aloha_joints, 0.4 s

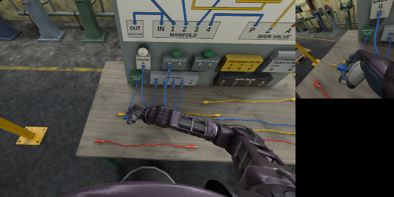R joints 36 31 -73 118 28 -50 94, 369 104 913, -26 72 -65, 96 16 -21, 4, tips 14 27 91, 16 48 92, 5 38 52, -8 35 47, -18 35 43. Torso joints 738. Base. Head 2 56. Camera 122 0 1447, 56 2 -83, 3 -100 0
[0.626, 0.534, -1.271, 2.054, 0.482, -0.865, 1.637, 0.05, 0.014, 0.027, 0.091, 0.016, 0.048, 0.092, 0.005, 0.038, 0.052, -0.008, 0.035, 0.047, -0.018, 0.035, 0.043, 0.738, 0.000, 0.000, 0.000, 0.027, 0.978]

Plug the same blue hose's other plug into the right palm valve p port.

[0.737, 0.722, -1.152, 2.133, 0.893, -0.851, 1.748, 0.00, 0.018, 0.052, 0.074, 0.021, 0.025, 0.073, 0.005, 0.038, 0.052, -0.008, 0.036, 0.047, -0.018, 0.035, 0.043, 0.738, 0.000, 0.000, 0.000, 0.027, 0.978]
